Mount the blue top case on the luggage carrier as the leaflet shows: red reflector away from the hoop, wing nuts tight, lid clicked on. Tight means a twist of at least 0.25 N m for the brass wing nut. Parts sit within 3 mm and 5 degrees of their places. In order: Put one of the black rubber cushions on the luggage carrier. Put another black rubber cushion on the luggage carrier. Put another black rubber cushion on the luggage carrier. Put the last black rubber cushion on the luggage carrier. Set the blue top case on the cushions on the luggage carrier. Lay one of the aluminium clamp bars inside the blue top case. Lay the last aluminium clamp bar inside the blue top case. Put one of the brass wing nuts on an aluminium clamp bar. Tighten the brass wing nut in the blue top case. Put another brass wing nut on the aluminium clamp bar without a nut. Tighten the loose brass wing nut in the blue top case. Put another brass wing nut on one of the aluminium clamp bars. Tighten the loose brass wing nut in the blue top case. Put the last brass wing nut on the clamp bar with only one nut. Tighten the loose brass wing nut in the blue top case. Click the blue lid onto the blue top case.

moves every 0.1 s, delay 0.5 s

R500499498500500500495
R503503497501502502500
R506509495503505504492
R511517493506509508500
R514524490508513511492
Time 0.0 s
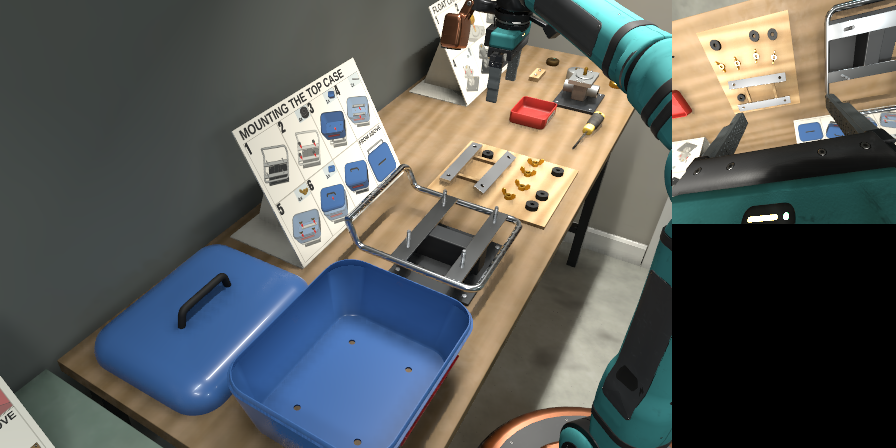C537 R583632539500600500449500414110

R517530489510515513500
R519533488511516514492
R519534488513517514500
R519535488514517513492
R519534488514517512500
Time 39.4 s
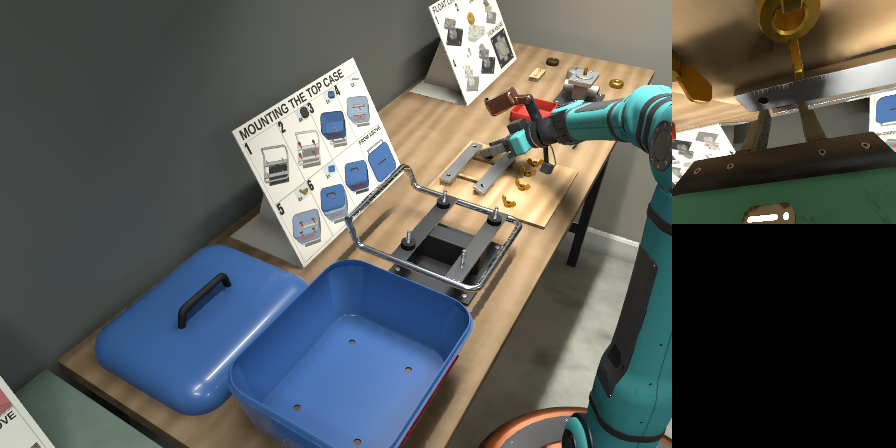C537 R593693584437559550438500422039

R501499500
hold
hold
hold
R500502499
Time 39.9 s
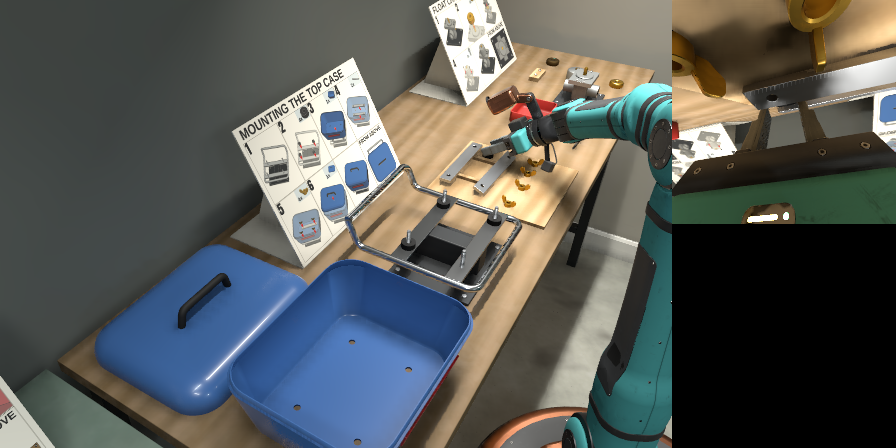C537 R594693586437559550438500422039

R500506499
hold
hold
R501500498
hold
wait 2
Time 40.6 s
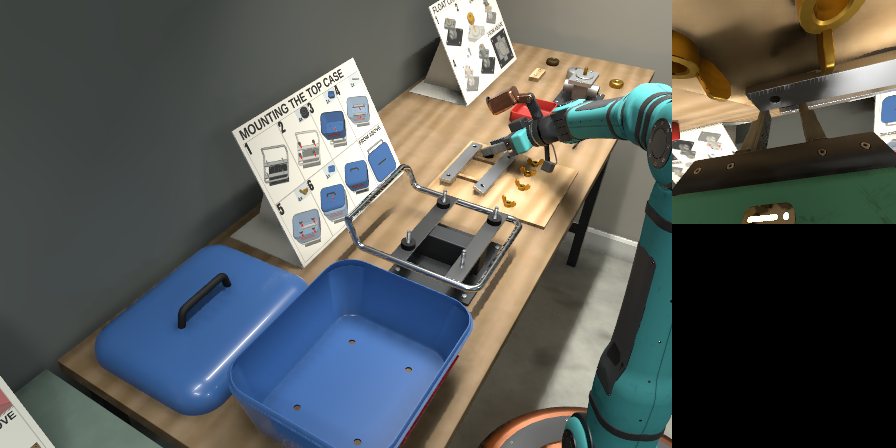C537 R595695586437559550438500422039

R500499499500500500479
hold
hold
hold
hold
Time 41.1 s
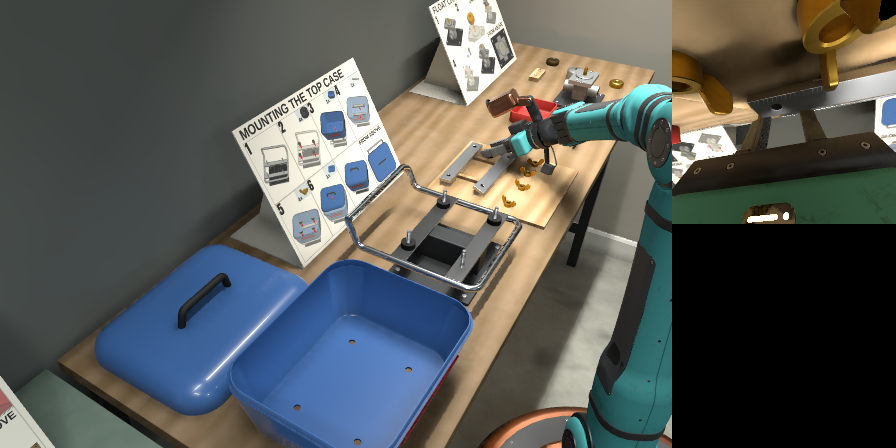C537 R595695586437559550438500422039

hold
R499487493
R496477486
R491470468
R485470452
R481475439
R479479433
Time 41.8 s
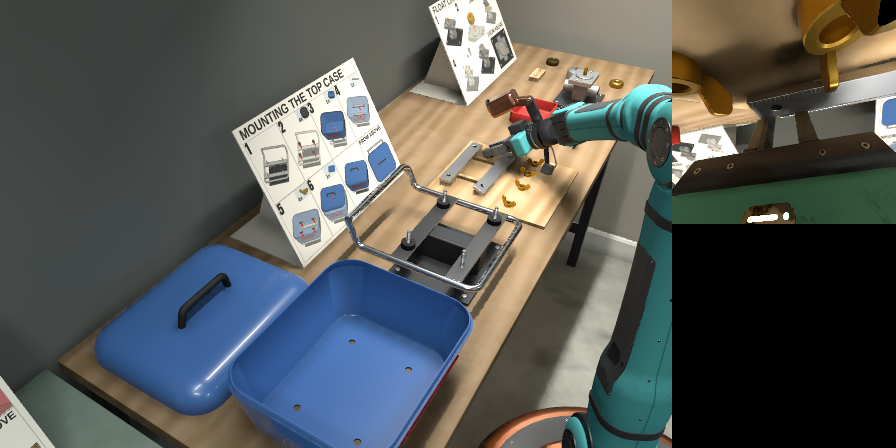C537 R595695586437559550438500422027

R479483431500499500500
R479485431
R479485430
R478485430
R478485430
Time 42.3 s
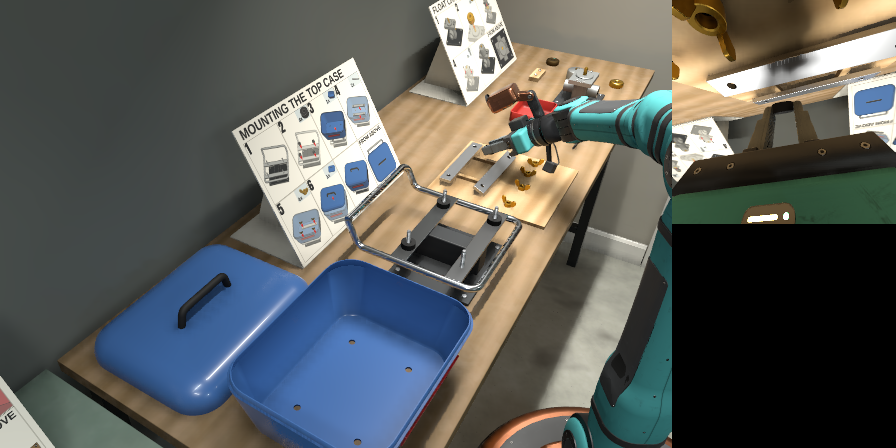C537 R590686571437559551438500422027

R479486430
R479486430
R479487430
R479486430
R479486431
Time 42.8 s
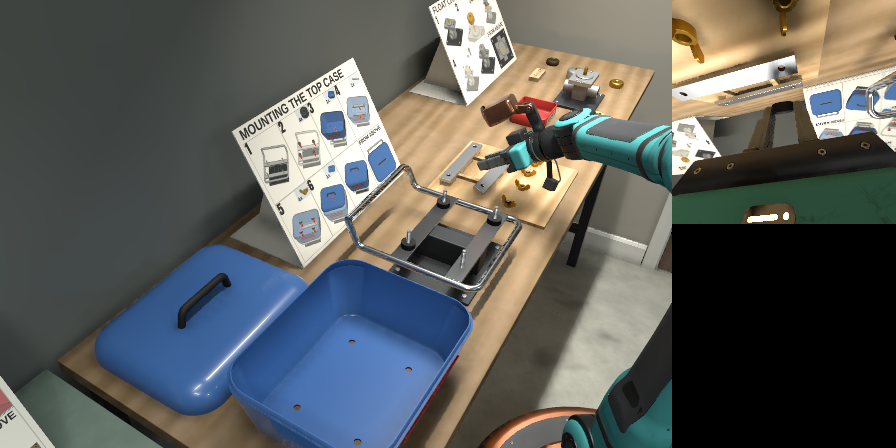C537 R582680544437559551438501422027

R479486431
R479486431
R479486430499499501500
R480486431
R481488435
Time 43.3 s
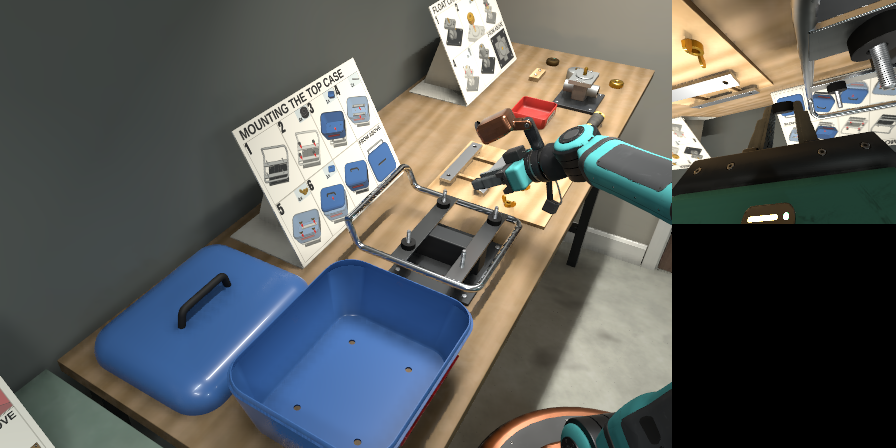C537 R572674514437559551438501422027

R482489441
R484490447500499500500
R485492453
R486494457
R487496460
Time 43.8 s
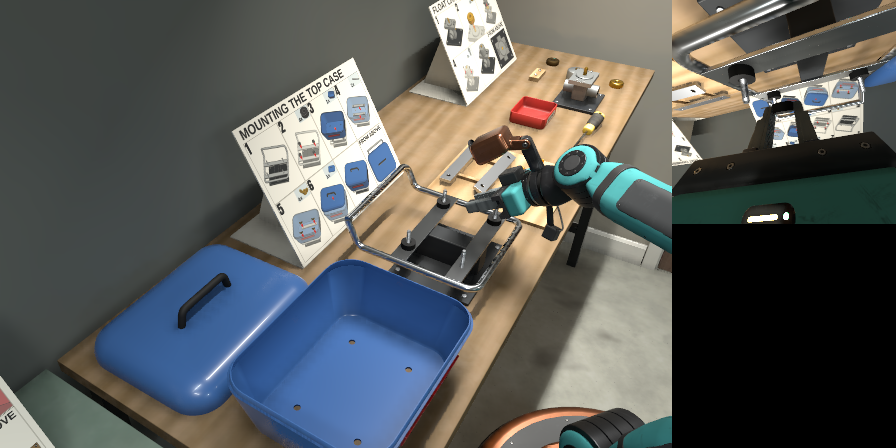C537 R565670489436559550438500421027

R488500465
R490505472
R493506482
hold
R498502496
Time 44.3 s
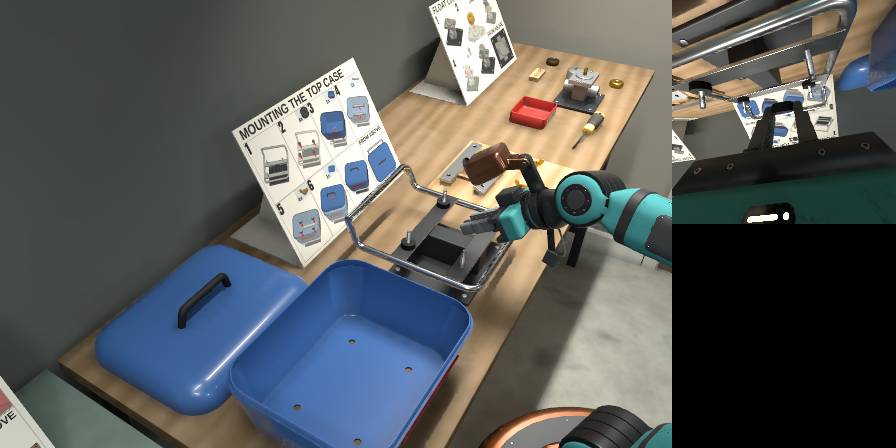C537 R559667469437559550438501421027

hold
hold
hold
hold
hold
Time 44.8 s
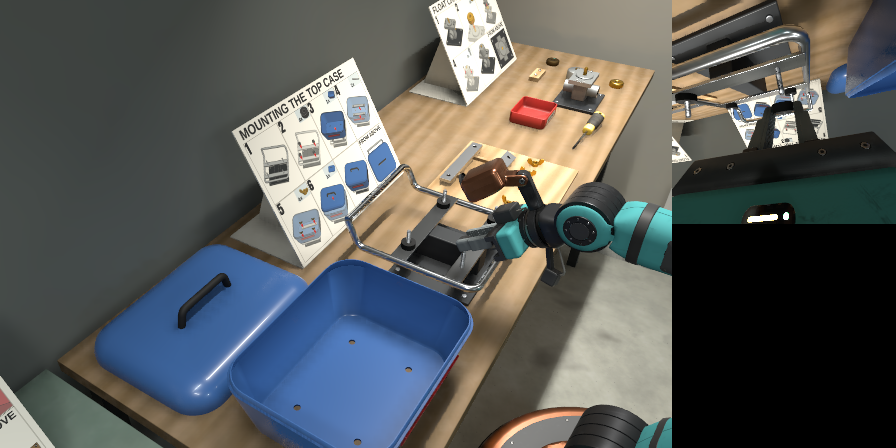C537 R556668460436559550439500421027

hold
hold
hold
R500501502
hold
R499501502
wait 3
R499504501
R498509501
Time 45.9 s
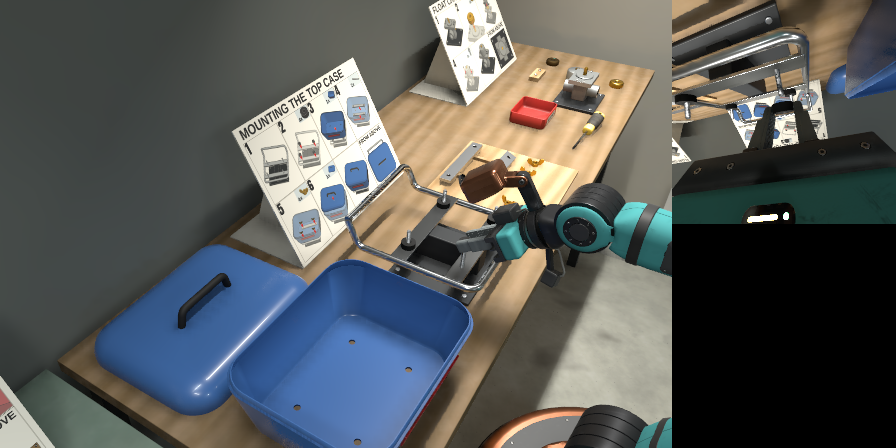C537 R556668460436559550439500421027

R498513501
R499513501
hold
R500506500
hold
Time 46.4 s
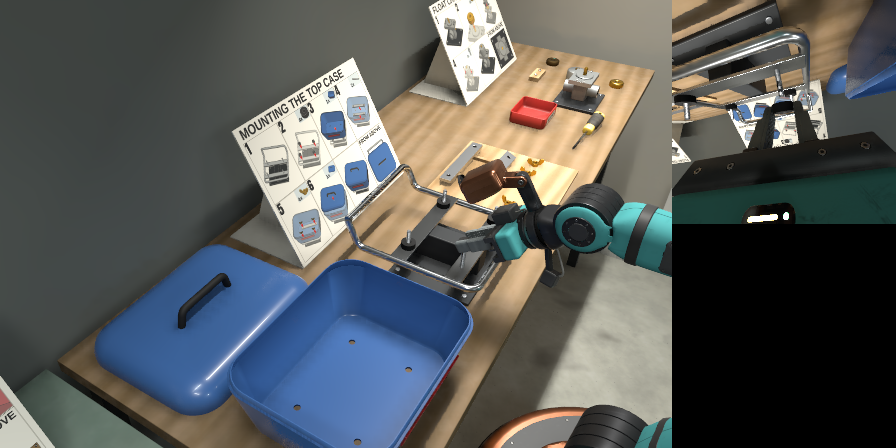C537 R555669460436559550439500421027

hold
hold
R499508501
R499516501
R499522501
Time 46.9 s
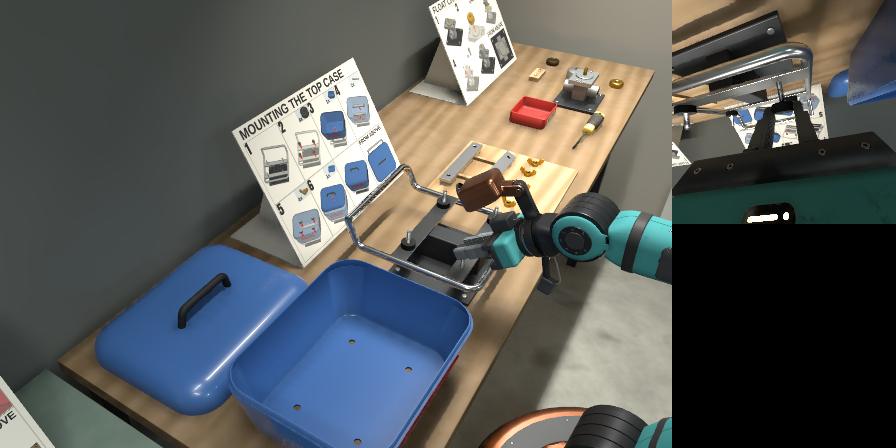C537 R555673460436559550439500421027

R500521501
R500515501
hold
hold
hold
hold
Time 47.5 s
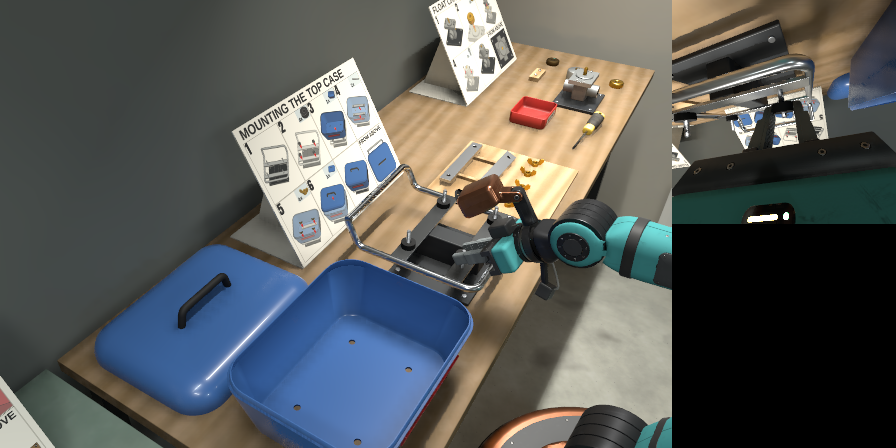C537 R555676460436559550439500421027

R500500500500500500515
R500500500500500500512
hold
hold
hold
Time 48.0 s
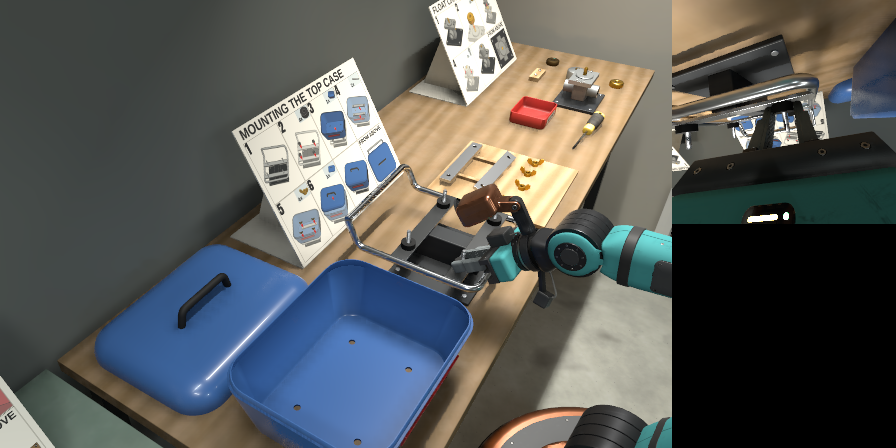C537 R555680460436559550439500421027

hold
R504489495
R509477489500499499500
R509468479499495497500
R507467472498489494500
R501472469496484491500
R497477468496480489500
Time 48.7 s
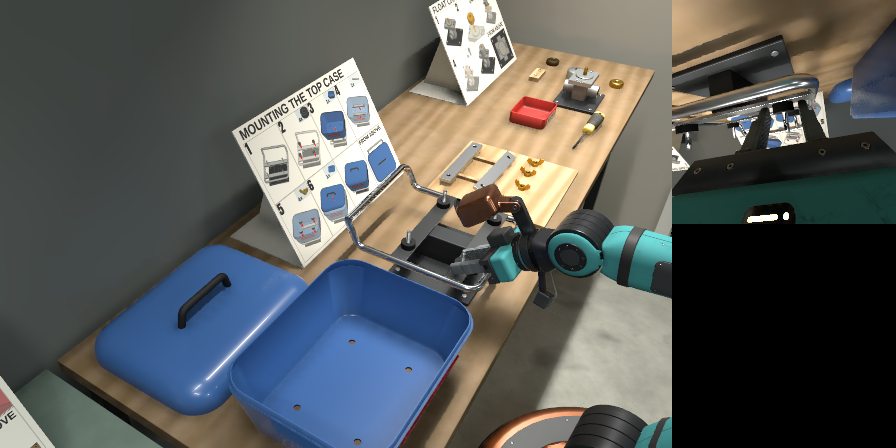C537 R555680460436559550439500421039

R493481467496479487500
R491484466497478487503
R490486466498478486500
R489487466499477486495
R489488466499477486500
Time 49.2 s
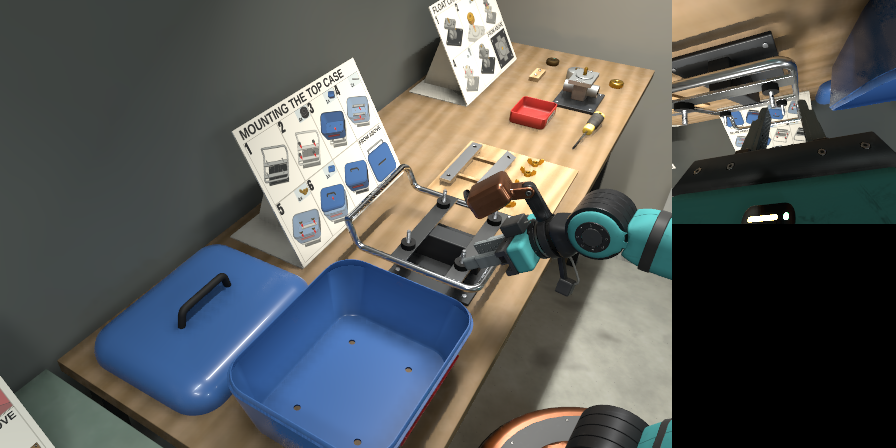C537 R558670452435564541448502415039

R488489466500477486500
R488490465501478486500
R488491465502478486500
R488493464503478486500
R488494464504478487503
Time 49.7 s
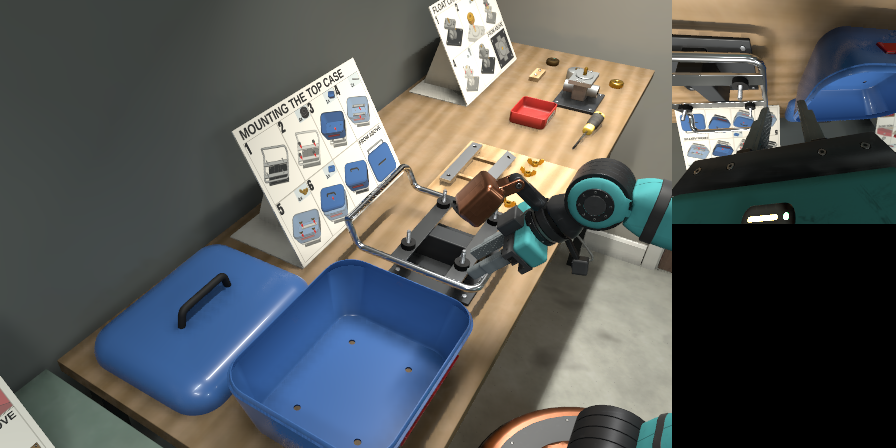C537 R555663438439576521476507403037

R488495464504477487500
R488496464505477488494
R488498464506478488500
R487499463507478488500
R488501463508478489500
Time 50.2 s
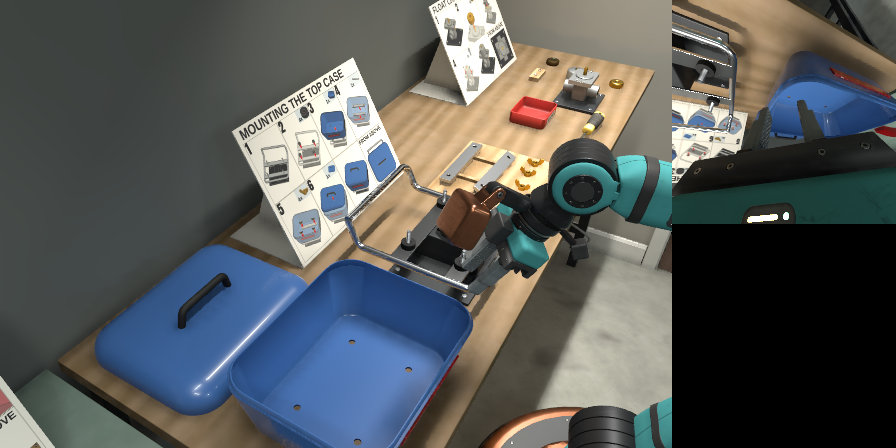C537 R551660425450586507507512401037

R488501463508478489500
R488503463509478490500
R488504463509478491500
R487505463510478491503
R488506464511478492500
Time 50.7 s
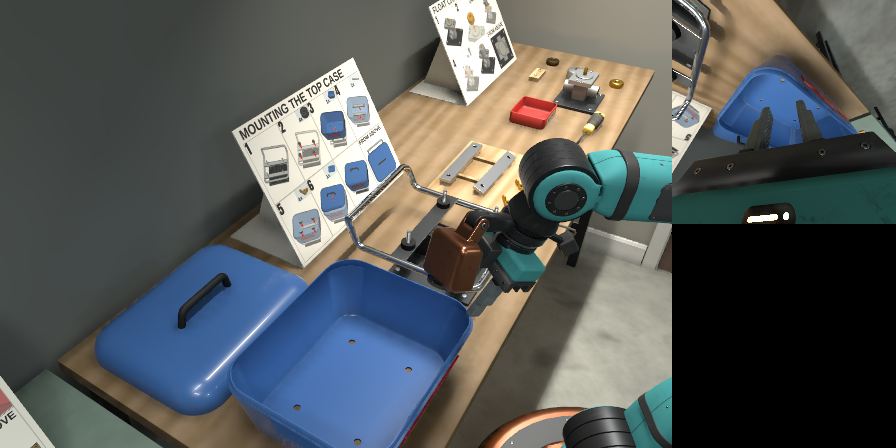C537 R547659411464593502538517409034

R488509465511478493497
R488512467511479494500
R489517474508484496500
R490521482505490497500
R493518491
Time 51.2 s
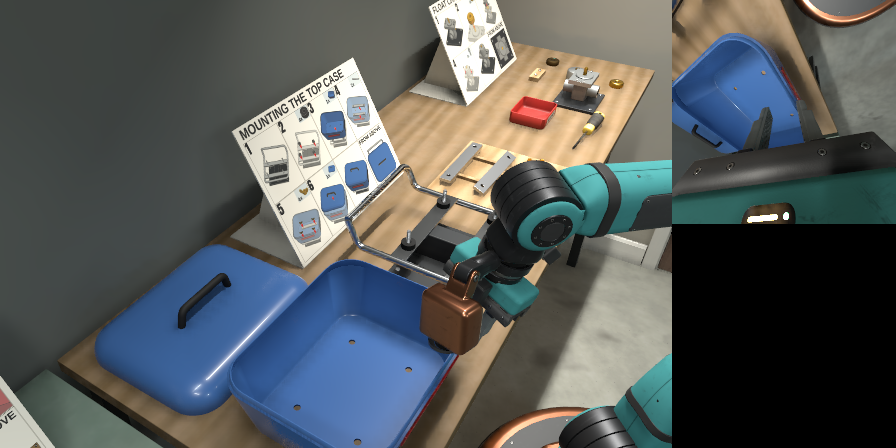C537 R542660395476597507567522429037

R497511496
hold
hold
hold
hold
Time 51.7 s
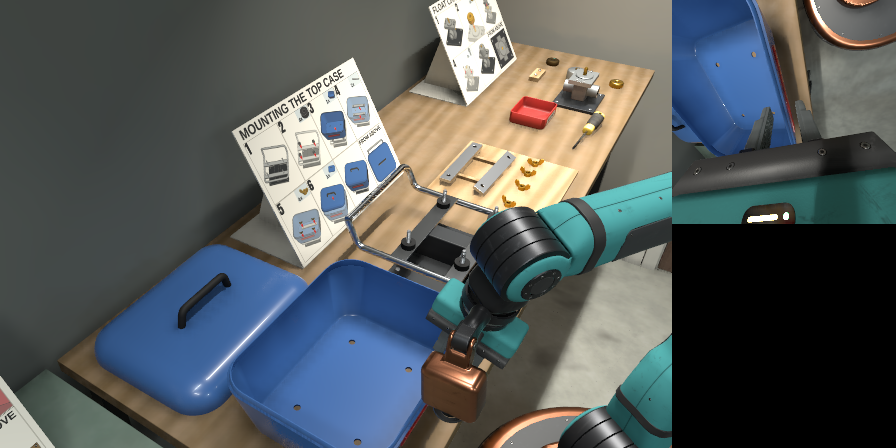C537 R537667386480597513581524447032

hold
R501499499
R501498498
hold
hold
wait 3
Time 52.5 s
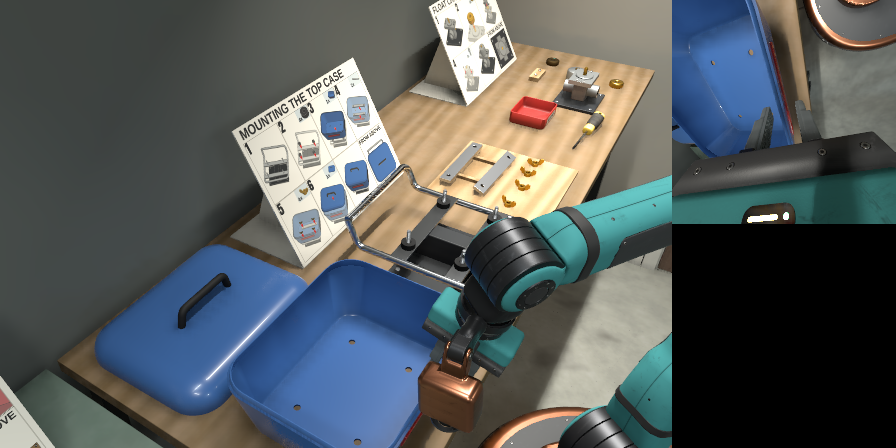C537 R537668386480597513581524447032

hold
R498509502
R495519504
R492532505
R491537505
R492535505
R494527504
R497516502
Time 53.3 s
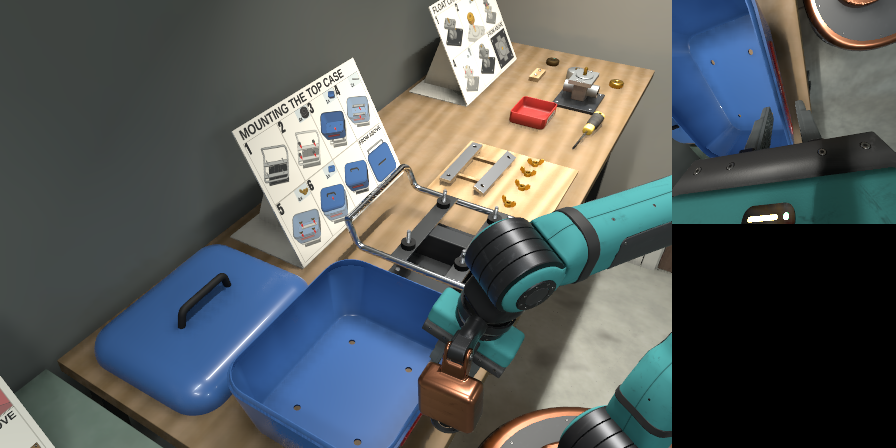C537 R537669386480597513581524447032

hold
hold
hold
hold
R501499500500500500468
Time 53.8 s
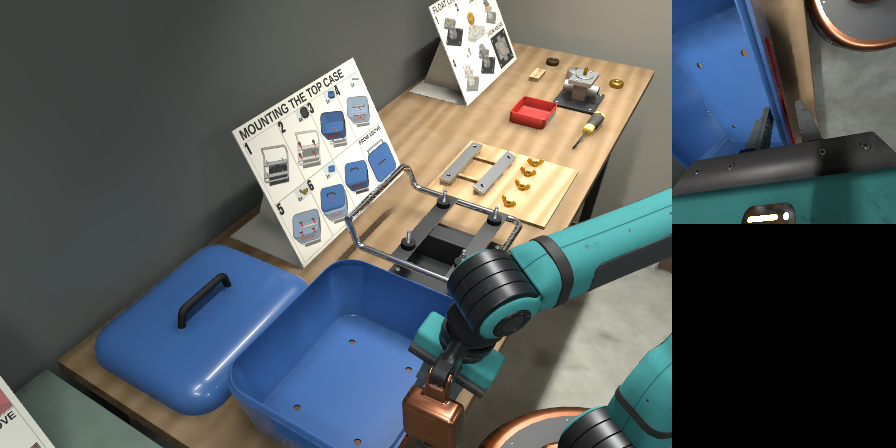C537 R533682388480597513582524447032

hold
hold
hold
hold
hold
R500487500
